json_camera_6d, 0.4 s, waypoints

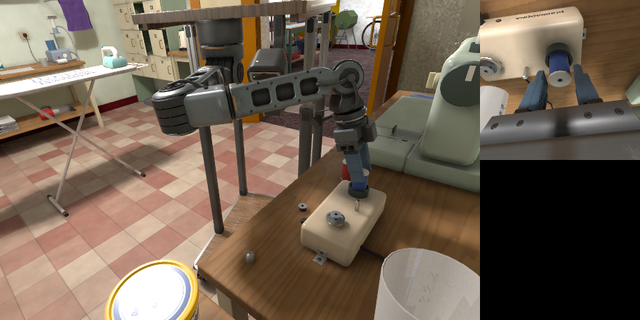R 286 27 646, 31 90 29, 60 -43 67, 43. Camera 1370, -7 -87 -49
{"arm": {"position": [0.286, 0.027, 0.646], "rotation": [-0.732, 0.035, 0.680, 0.604, -0.428, 0.672], "gripper": 0.043}}

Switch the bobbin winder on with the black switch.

{"arm": {"position": [0.239, 0.012, 0.625], "rotation": [-0.733, 0.031, 0.680, 0.604, -0.431, 0.671], "gripper": 0.036}}
